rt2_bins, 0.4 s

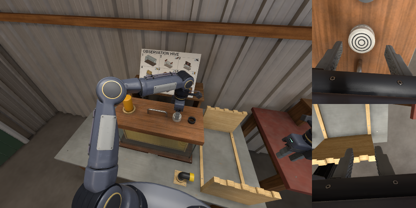R 361 -450 401, 0 0 -100, -1 -100 0, 36. L 528 1 365, 1 0 -100, -100 0 -1, 72. Base. Camera 53 17 891, 69 17 -71, 23 -97 0

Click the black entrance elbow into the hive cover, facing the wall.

0 128 128 128 128 128 128 172 75 112 142 128 126 128 87 128 128 128
